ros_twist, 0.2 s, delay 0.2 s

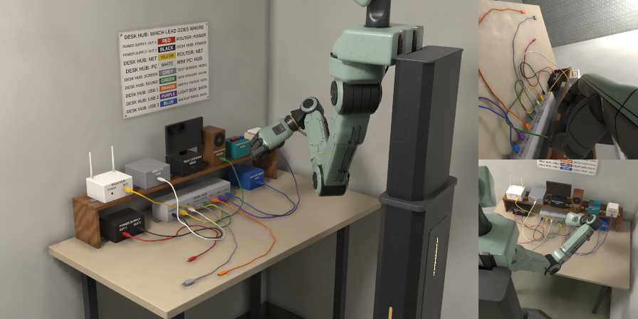R 595 -284 1000, 65 -5 -76, 15 99 7, 7, tips 22 38 128, 24 75 131, 8 52 89, -14 48 79. Base. Camera -712 1601 1760, 56 -76 -32, -80 -59 0

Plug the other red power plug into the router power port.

twist: {linear: {x: -0.020, y: 0.135, z: -0.067}, angular: {x: 0.16, y: 0.45, z: -0.55}}
gripper: {position: 0.007}
thumb: {thumb_x: 0.000, thumb_y: 0.000, thumb_z: 0.000}
index: {index_x: 0.000, index_y: 0.000, index_z: 0.000}
middle: {middle_x: 0.000, middle_y: 0.000, middle_z: 0.000}
ring: {ring_x: 0.000, ring_y: 0.000, ring_z: 0.000}
cmd_vel: {linear: {x: 0.000, y: 0.000}, angular: {z: 0.00}}
